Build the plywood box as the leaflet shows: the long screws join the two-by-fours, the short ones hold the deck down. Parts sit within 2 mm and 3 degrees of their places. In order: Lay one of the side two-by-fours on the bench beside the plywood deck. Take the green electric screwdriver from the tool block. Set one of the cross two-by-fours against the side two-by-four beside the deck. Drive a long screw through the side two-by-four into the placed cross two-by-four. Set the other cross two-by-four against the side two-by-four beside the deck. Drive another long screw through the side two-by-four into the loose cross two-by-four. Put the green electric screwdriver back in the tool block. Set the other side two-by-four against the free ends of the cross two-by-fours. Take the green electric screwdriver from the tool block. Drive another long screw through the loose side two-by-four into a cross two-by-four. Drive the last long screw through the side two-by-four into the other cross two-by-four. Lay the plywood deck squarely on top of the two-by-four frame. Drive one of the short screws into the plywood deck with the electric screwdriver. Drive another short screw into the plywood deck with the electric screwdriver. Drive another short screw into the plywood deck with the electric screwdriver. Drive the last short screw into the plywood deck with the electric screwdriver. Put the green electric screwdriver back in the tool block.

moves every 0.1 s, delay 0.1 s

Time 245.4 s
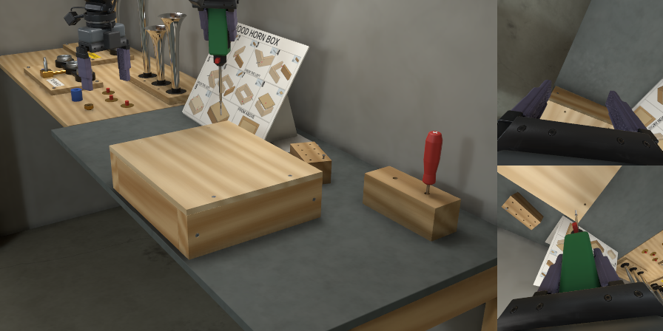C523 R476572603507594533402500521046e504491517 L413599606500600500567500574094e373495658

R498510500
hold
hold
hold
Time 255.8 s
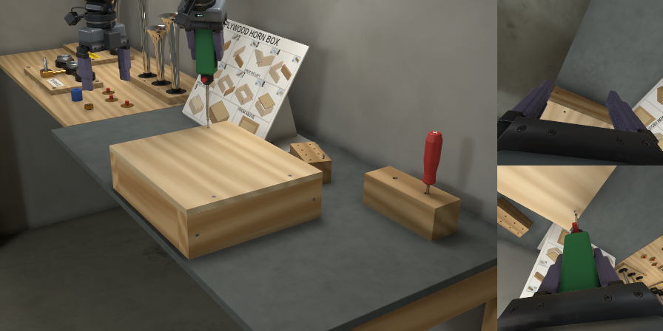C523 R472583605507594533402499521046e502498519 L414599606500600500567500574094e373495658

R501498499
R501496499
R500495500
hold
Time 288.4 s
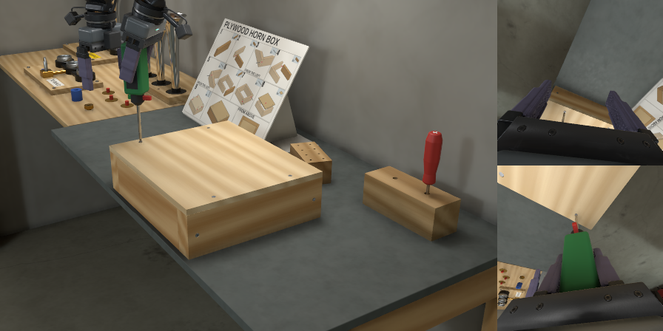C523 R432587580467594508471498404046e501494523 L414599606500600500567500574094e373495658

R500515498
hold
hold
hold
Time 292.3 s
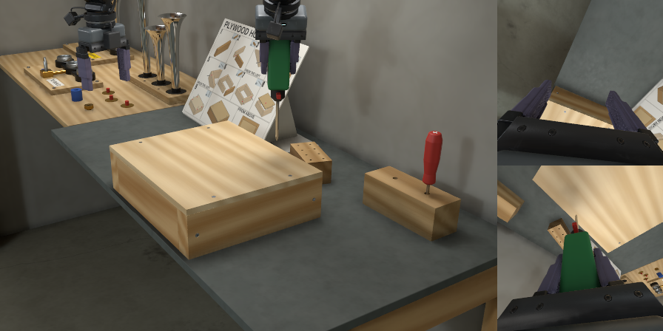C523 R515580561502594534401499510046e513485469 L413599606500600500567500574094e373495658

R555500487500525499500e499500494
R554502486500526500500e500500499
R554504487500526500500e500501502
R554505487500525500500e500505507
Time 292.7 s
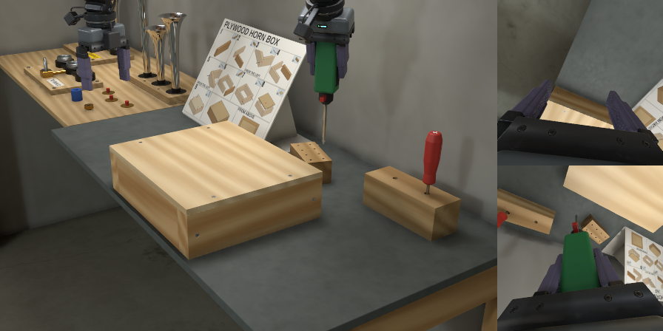C523 R539580555515594530412499548046e513486468 L413599606500600500567500574094e373495658

R553507487500525499500e501505513
R552509486500525499500
R546511488500522499500
R537513490500518500500
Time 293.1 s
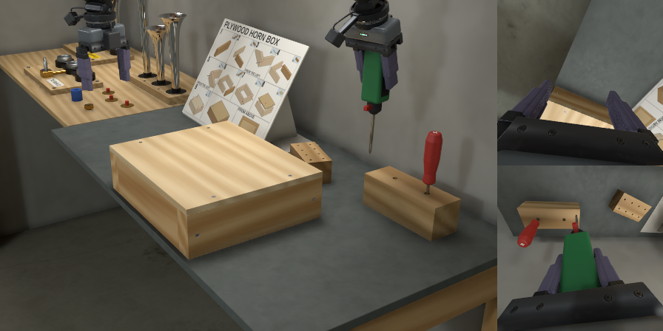C523 R563584549526594522436499577046e513489474 L413599606500600500567500574094e373495658

R522515495500511500500
R509515498500505499500
R502510500
R500503500
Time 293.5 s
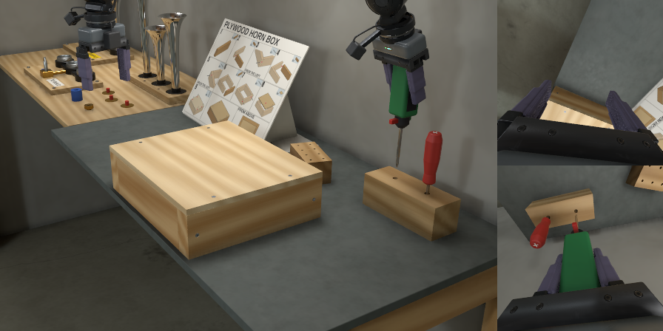C523 R571591547529594518449499586046e513493479 L413599606500600500567500574094e373495658

hold
hold
R499503500
R498507500
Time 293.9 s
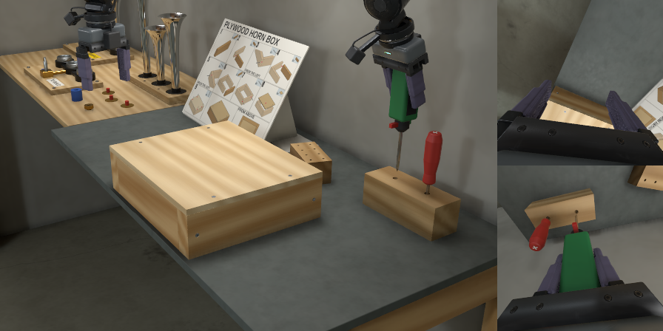C523 R571591547529594518448500586046e512493479 L413599606500600500567500574094e373495658

R498508500
R499508500
R500508501500499500500
R500509501
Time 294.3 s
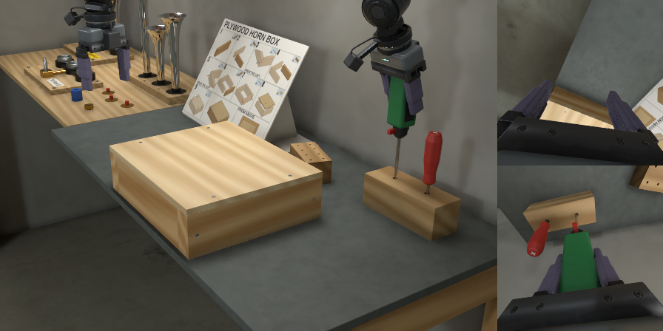C523 R570595547529594518448500586046e512495480 L413599606500600500567500574094e373495658

R500512500
R500517499
R500521500
R499522500
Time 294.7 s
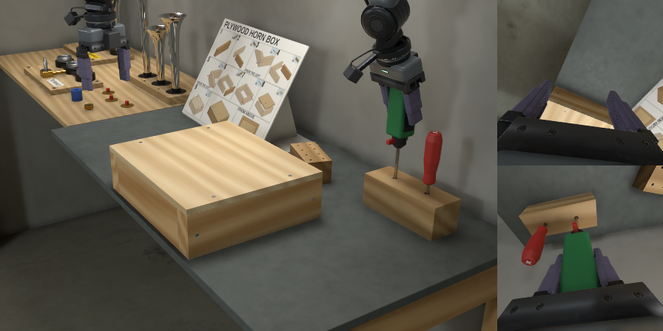C523 R570602547529594519448499585046e510500483 L413599606500600500567500574094e373495658

R500518499e497508511
R500512500
R500508500
R500506500
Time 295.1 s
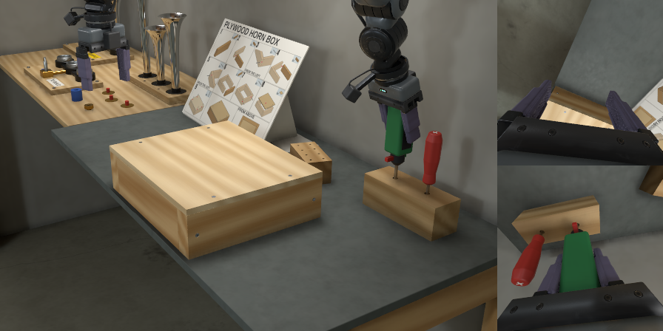C523 R570610547529594519447499585046e509503487 L413599606500600500567500574094e373495658

R500503500
hold
hold
R500500500500500501526
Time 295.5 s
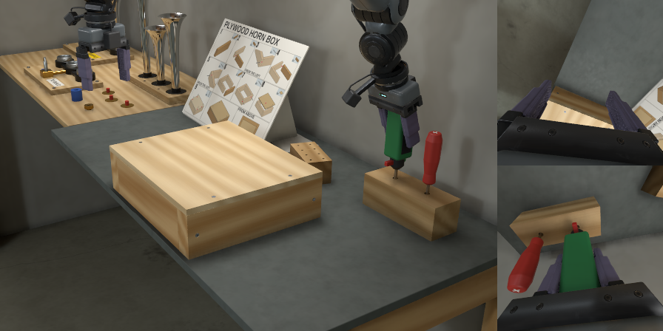C523 R570611547529594519447500585046e509504488 L413599606500600500567500574094e373495658

hold
hold
hold
hold
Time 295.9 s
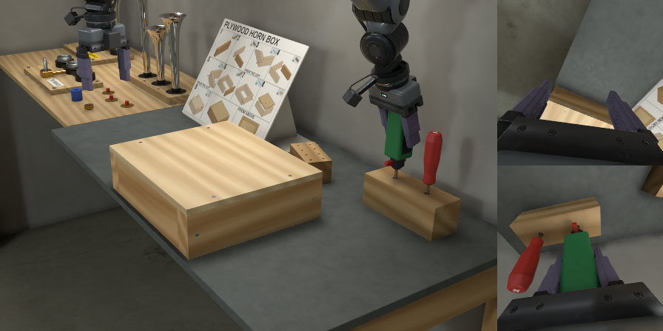C523 R570611547528594519447499585059e509504488 L413599606500600500567500574094e373495658

hold
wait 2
R500499500
R500491500
R500481500
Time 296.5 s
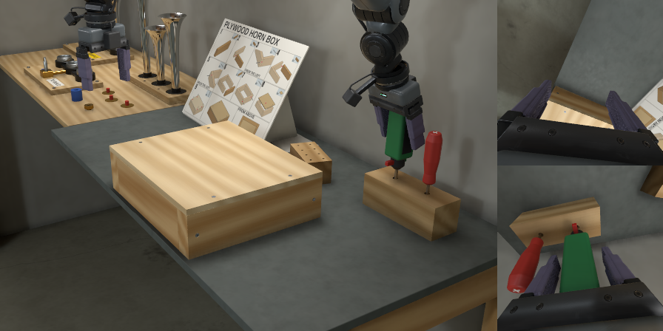C523 R570611547528594519447499585072e509503487 L413599606500600500567500574094e373495658

R501470499
R500461500
R499455499e508474481
R496455497e507473481
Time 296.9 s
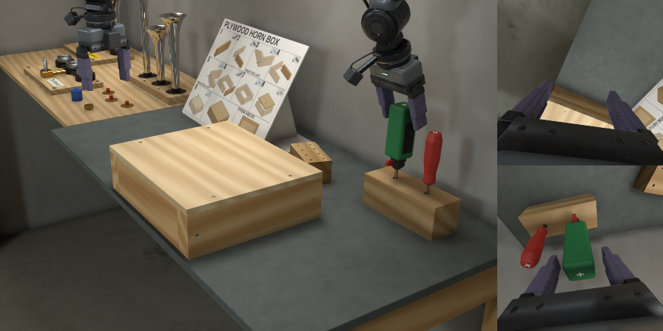C523 R570596547529594519448499585072e512494479 L413599606500600500567500574094e373495658

R484465490
R471476482
R463486477
R462489476500500500500
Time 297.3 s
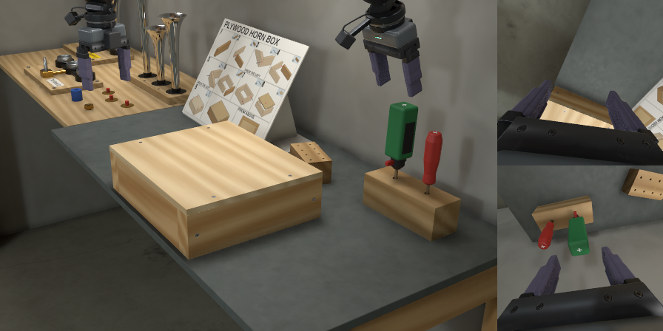C523 R561582541529594519448499585072e512487464 L413599606500600500567500574094e373495658

R463492477
R466494479e493493471
R474496484e495493481
R484497490
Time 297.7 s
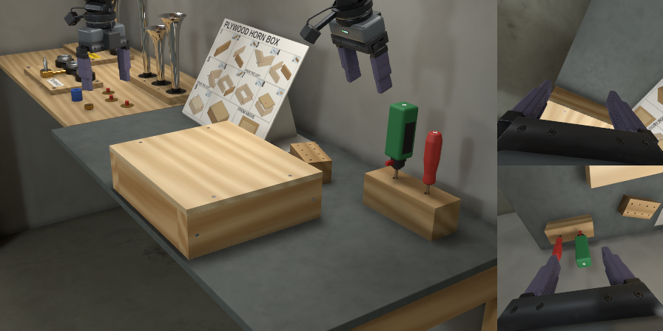C523 R545578532529594519448499585072e509484451 L413599606500600500567500574094e373495658

R493498495
hold
hold
hold
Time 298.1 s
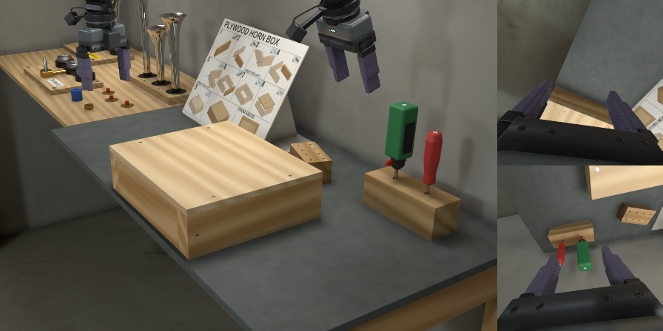C523 R543577530529594518448499585072e508484450 L413599606500600500567500574094e373495658

hold
hold
hold
hold
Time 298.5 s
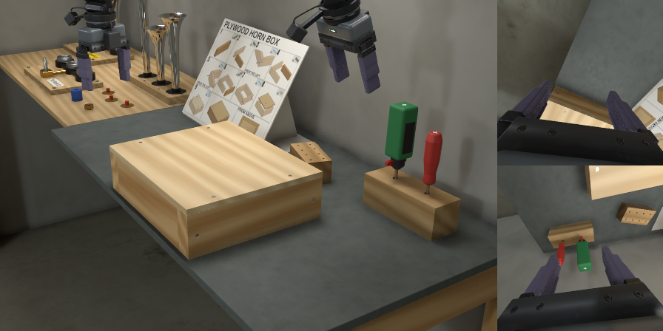C523 R543577530529594518448499585072e508484450 L413599606500600500567500574094e373495658

hold
hold
hold
hold
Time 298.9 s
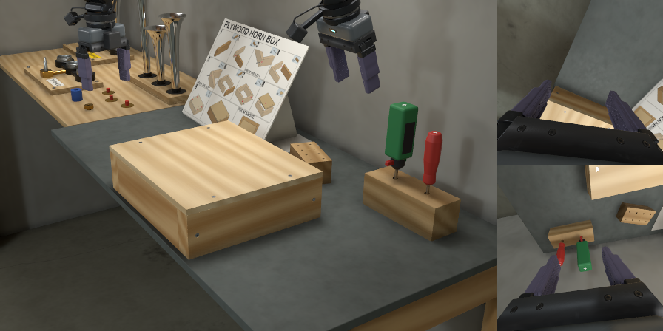C523 R543577530529594518448499585072e509484450 L413599606500600500567500574094e373495658

done
